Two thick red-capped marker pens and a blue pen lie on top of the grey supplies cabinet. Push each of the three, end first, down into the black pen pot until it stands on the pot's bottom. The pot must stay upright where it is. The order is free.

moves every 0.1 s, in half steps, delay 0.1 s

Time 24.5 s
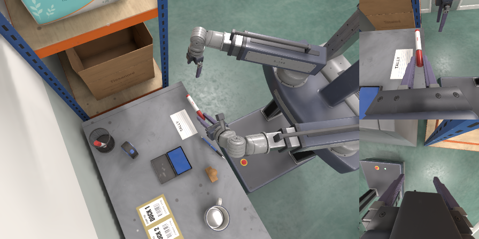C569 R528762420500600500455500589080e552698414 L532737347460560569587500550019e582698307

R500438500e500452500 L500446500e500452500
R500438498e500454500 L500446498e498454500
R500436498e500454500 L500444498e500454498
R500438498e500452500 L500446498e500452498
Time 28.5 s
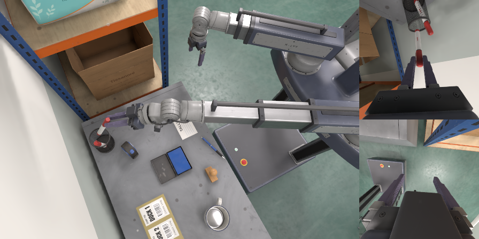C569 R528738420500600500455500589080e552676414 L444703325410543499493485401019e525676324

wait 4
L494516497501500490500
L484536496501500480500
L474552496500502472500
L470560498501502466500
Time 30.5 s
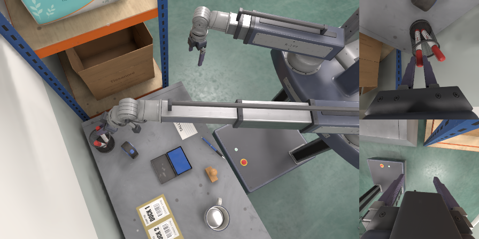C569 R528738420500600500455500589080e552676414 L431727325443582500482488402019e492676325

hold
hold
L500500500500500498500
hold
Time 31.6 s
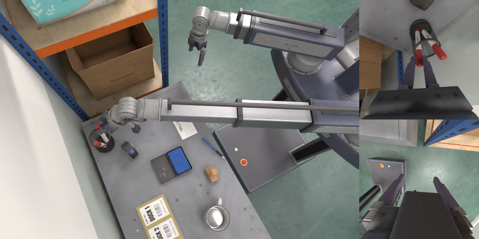C569 R528738420500600500455500589080e552676414 L431727326443582500479485403019e492676325

hold
hold
hold
hold
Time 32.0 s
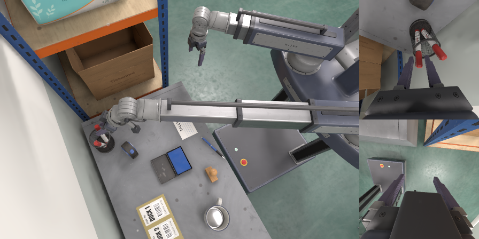C569 R528738420500600500455500589080e552676414 L431727326443582500479485403030e492676325

L508494499504498503500
L527482498506496513500
L549468495513490522500
L574460493522484526500
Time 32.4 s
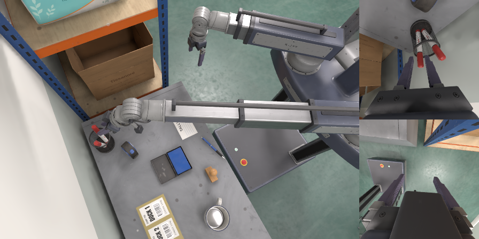C569 R528738420500600500455500589080e552676414 L436724326437577501484488402030e501676324

L591460489537476524500
L601468485550470516500
L608478484562466507500
L610484484567464498500
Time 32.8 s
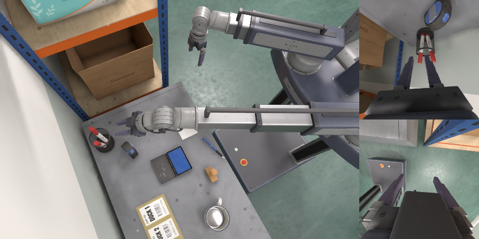C569 R528738420500600500455500589080e552676414 L455718323427568511503520402030e526676316

L614486483570464492500
L614488483570466488500
L612488482569466486500
L612488480569466482500
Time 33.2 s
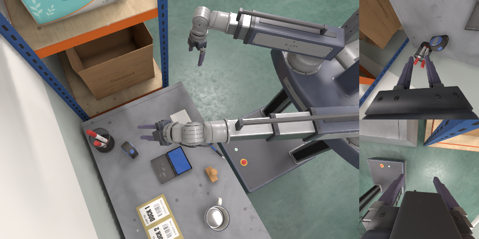C569 R528738420500600500455500589080e552676414 L478716319428564525529562427030e548676306

L614488483570468478500
L616488483571470474500
L614488485569470472500
L612488482568472468500
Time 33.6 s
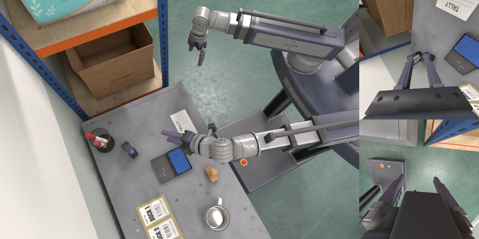C569 R528738420500600500455500589080e552676414 L501714316431561540554579472030e569676296

L614488483566472463500
L614488483565472459500
L616488483563472457500
L614488483562474453500
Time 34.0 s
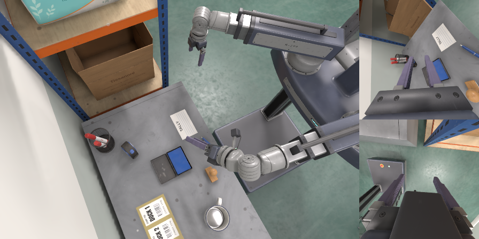C569 R528738420500600500455500589080e552676414 L524711312438557554575563519030e586676287

L616488483560476450500
L614488483559476446500
L606488483552478447500
L585490486541484456500
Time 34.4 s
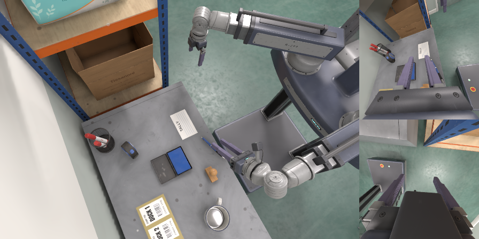C569 R528738420500600500455500589080e552676414 L547709308448553567584519551030e601676279

L558494490527490470500
L527496496513496484500
hold
L500500498
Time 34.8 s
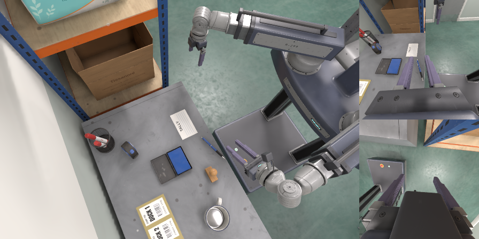C569 R528738420500600500455500589080e552676414 L555708307453552571583500556030e606676276

hold
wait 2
R500500500 L500500500
R500508500e500510500 L500508500e500510502
R500520500e500522500 L500522500e500522502
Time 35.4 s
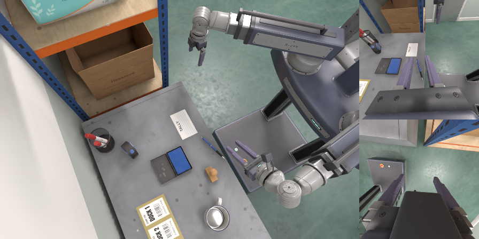C569 R528739420500600500455500589080e552676414 L555709307453552571583500555030e605676276

R500536500e500536500 L500536500e500536500
R500548500e500544500 L500548500e500544502
R500558500e500548500 L500556498e499548504
R500560498e500548500 L500560498e499548504
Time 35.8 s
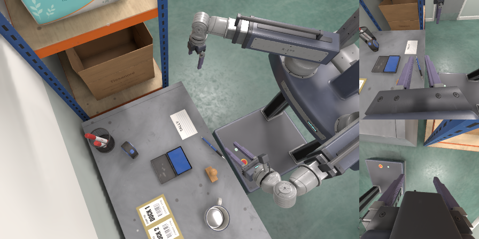C569 R528747420500600500455500589080e552685414 L555718307453553571583500555030e605685276

R500558498e500546500 L500554500e500546502
R500558498e500548500 L500552500e500548502
R500560500e500548500 L500552500e500548502
R500558500e500546500 L500550500e500546500
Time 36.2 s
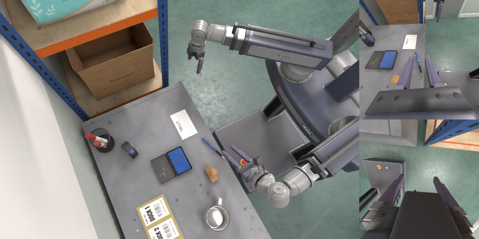C569 R528757420500600500455500589080e552695414 L555728307453553570583500555030e605695277

R500558500e500548500 L500552500e500548500
R500558500e500548500 L500550498e502548500
R500558500e500546500 L500550498e500546500
R500558500e500548500 L500550500e502548500
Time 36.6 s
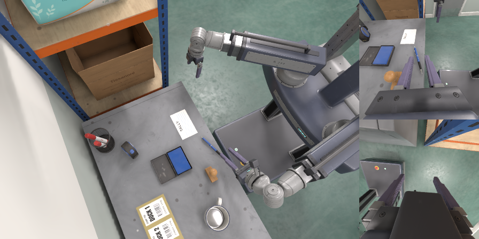C569 R528767420500600500455500589080e552705414 L555738307453553571583500555030e605705276

R500556500e500548500 L500550500e502548502
R500548498e500546500 L500540500e502546498
R500534498e500536500 L500528498e502536498
L500514498e502516500
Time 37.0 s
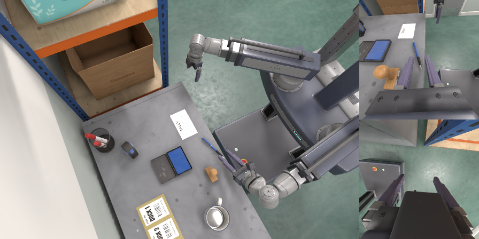C569 R528777420500600500455500589080e552714414 L555747307453552571583500555030e605714276

R500500500
hold
L500498500
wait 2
L500508502496500497500
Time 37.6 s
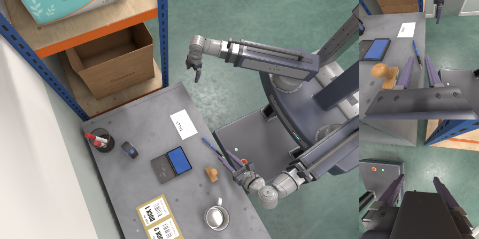C569 R528777420500600500455500589080e552714414 L555747307453552571583500555030e605714276

L497516504493500495500
L495524505489500494500
L493526507487500492500
L493524505489498492500
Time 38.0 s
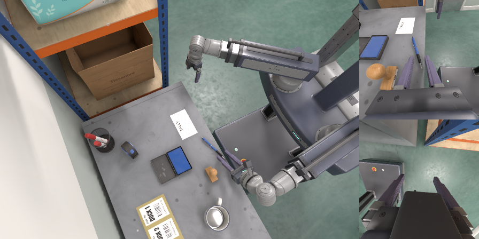C569 R528777420500600500455500589080e552714414 L554751308455559567583500555030e603714279

L495518503491498495500
L500510502494500497500
hold
hold
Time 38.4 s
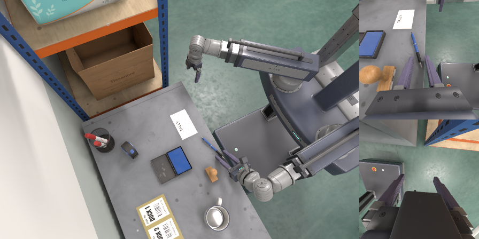C569 R528777420500600500455500589080e552714414 L553754309456563564583501556030e602714281

L500498500500500500470
hold
hold
hold
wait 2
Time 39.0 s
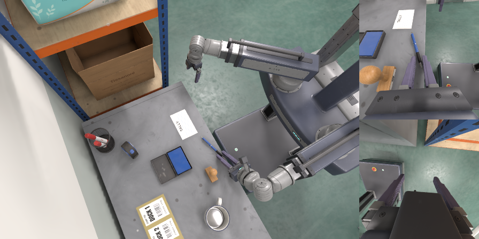C569 R528777420500600500455500589080e552714414 L553754309456563564583501556010e602714281

hold
hold
hold
hold
hold
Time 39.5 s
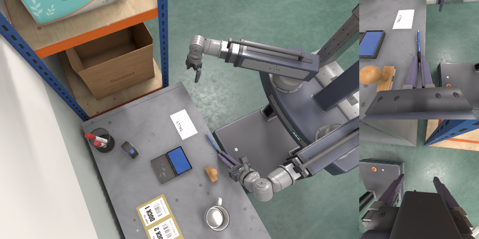C569 R528777420500600500455500589080e552714414 L553754309456563564583501556008e602714281

hold
L498498500
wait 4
R500492500e500494500 L500492500e500494500
R500480500e500482500 L500480500e500482500
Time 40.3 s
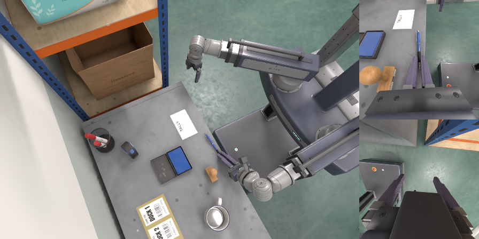C569 R528777420500600500455500589080e552714414 L553753309456563564583501556008e602714281

R500464500e500466500 L500464500e500466500
R502450498e502456500 L500450500e500456498
R502440498e502452500 L500440500e503452496
R500438500e500452500 L502438500e503452496
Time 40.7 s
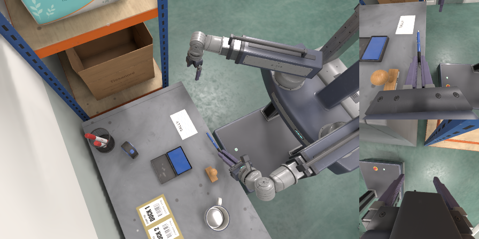C569 R528768420500600500455500589080e552706414 L553745309456562565583501556008e602706281

R500438500e500452500 L502440498e503452496
R500438500e500454500 L500444498e500454498
R500438498e500454500 L500444498e500454498
R500440500e500452500 L500446500e500452500
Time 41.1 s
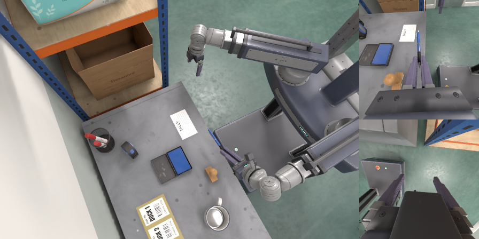C569 R528758420500600500455500589080e552696414 L553734309456561565583501556008e603696280

R500438500e500454500 L500444500e500454500
R500438500e500454500 L500444500e500454500
R500438498e500454500 L500446500e500454498
R500442498e500452500 L500450498e498452500
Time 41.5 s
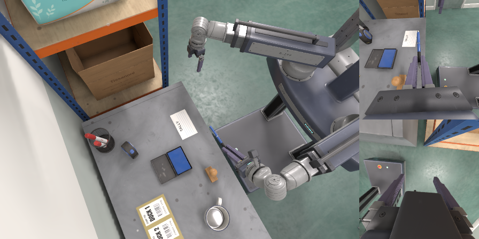C569 R528748420500600500455500589080e552686414 L553724309456562565583501556008e603686281

R500450500e500454500 L500458498e498454502
R500466500e500466500 L500470500e498466502
hold
L500498500
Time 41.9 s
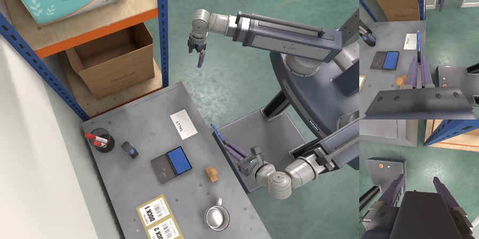C569 R528742420500600500455500589080e552679414 L553718309456563564583501556008e602679281

hold
hold
L469494504491508517500
L436490509479516535500
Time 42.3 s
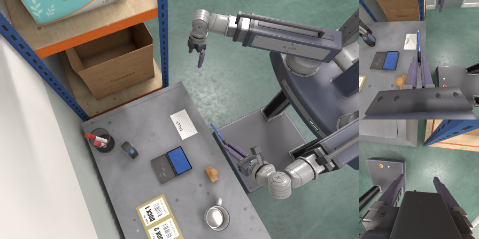C569 R528742420500600500455500589080e552679414 L551718309455562564584505554008e601679281

L407488514468524552500
R500498500 L390484516459526561500
L382482517452528564500
L378480518446528563500
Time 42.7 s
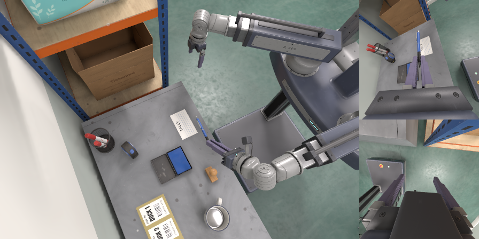C569 R528742420500600500455500589080e552679414 L530716313442559557581550531008e590679287

L376480518442526562500
L378480516439524558500
L376480516433524557500
L379480514429522554500
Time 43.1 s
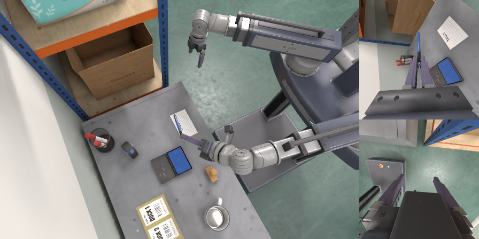C569 R528742420500600500455500589080e552679414 L505713317428553545554583489008e574679295

L381480515426520548500
L385480515427518544500
L383480515423518539500
L387480514422516535500
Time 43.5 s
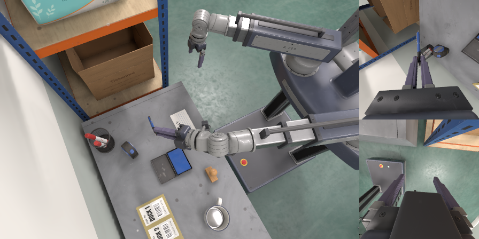C569 R528742420500600500455500589080e552679414 L481709320417548529523577440008e558679305

L387480514419514530500
L389480514417514528500
L389480512416512522500
L391480512416510518500
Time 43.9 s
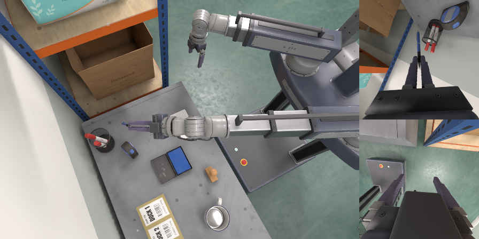C569 R528742420500600500455500589080e552679414 L458706324410542512503533406008e539679317

L411482511431506512500
L436484509448504508500
L469490502473502504500
hold
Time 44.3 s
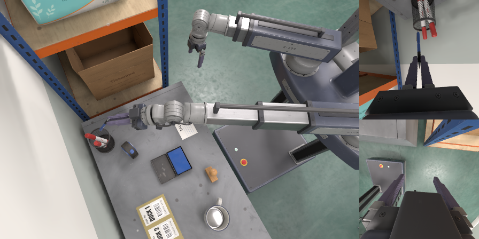C569 R528742420500600500455500589080e552679414 L443703326408538500499496400008e526679325

hold
L503498496500500500500
hold
L496506497501500496500
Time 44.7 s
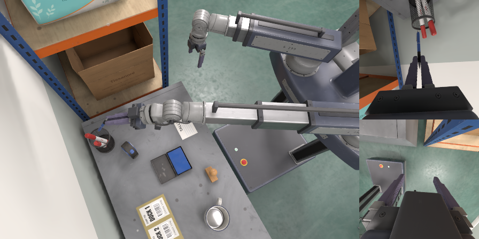C569 R528742420500600500455500589080e552679414 L444703326408538500499495400008e527679325

L490522499500500488500
L482540497499500478500
L476554496500500470500
L474560496501500468500
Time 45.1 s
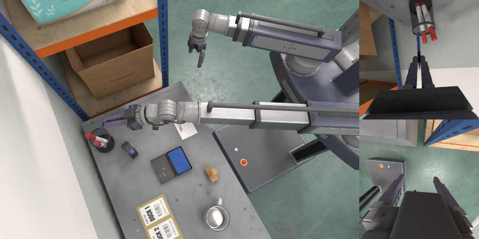C569 R528742420500600500455500589080e552679414 L440710325413550499498495400008e520679325

L472558498501500468500
L476548498500500470500
L480538499500500476500
L486530498501500480500
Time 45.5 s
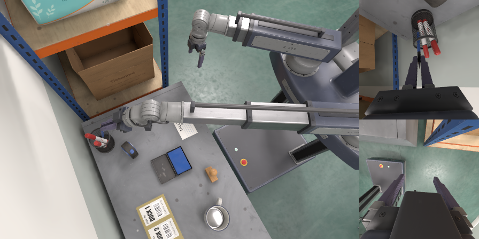C569 R528742420500600500455500589080e552679414 L435721325425566499497496400008e507679325

L488522498500500484500
L490518499500500486500
L490516499500500488500
L490514499500500488500
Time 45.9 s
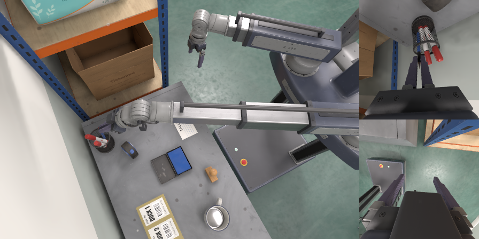C569 R528742420500600500455500589080e552679414 L432725325432574499497496400008e500679325

L492510499501500492500
L496506499501500494500
hold
R500498498
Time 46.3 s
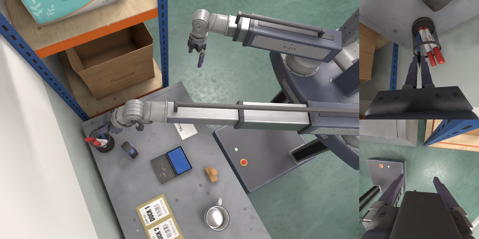C569 R528742420500600500455500589080e552679414 L431727325435576499496496400008e497679325

hold
hold
L500498498500500500500
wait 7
L500498498500500500514
hold
hold
